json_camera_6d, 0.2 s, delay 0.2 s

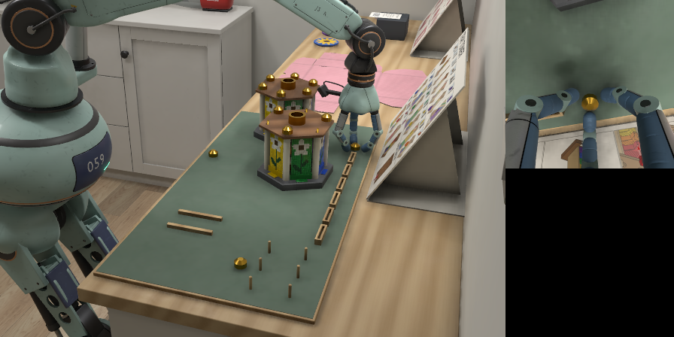R 240 -58 1422, 0 88 47, 87 -23 43, 32, tips 0 -24 146, 21 12 147, -21 12 147. Base. Camera 634, 0 -89 -46
{"arm": {"position": [0.240, -0.058, 1.422], "rotation": [-0.491, -0.408, 0.769, 0.871, -0.229, 0.435], "gripper": 0.032, "thumb": [0.000, -0.024, 0.146], "index": [0.021, 0.012, 0.147], "middle": [-0.021, 0.012, 0.147]}, "base": [0.000, 0.000, 0.000]}

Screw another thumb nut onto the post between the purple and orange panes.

{"arm": {"position": [0.240, -0.058, 1.422], "rotation": [-0.491, -0.408, 0.770, 0.871, -0.229, 0.435], "gripper": 0.019, "thumb": [0.000, -0.018, 0.146], "index": [0.014, 0.008, 0.146], "middle": [-0.015, 0.009, 0.147]}, "base": [0.000, 0.000, 0.000]}
